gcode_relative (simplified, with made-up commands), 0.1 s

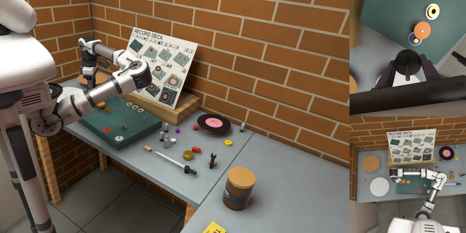R 542 265 142, 0 1 -100, -64 -77 -1, 53. Base. Camera 30 -835 719, 61 60 -52, 73 -68 8

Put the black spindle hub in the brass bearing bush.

G91 G1 X2.3 Y-23.4 Z-0.5 A-0.4 B-0.2 C-3.0 S42.5
